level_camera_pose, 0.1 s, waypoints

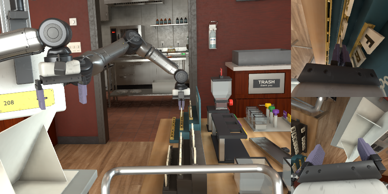R -223 151 760, 0 100 0, -89 0 -46, 94. L 182 384 1615, 0 100 0, 99 0 -12, 5. Base. Camera 508, -1 19 98, 100 5 0
R444538440500600500411500454094 L546596654500600500599500488005 B500500500

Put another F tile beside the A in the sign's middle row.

L546598654501600500599499488000
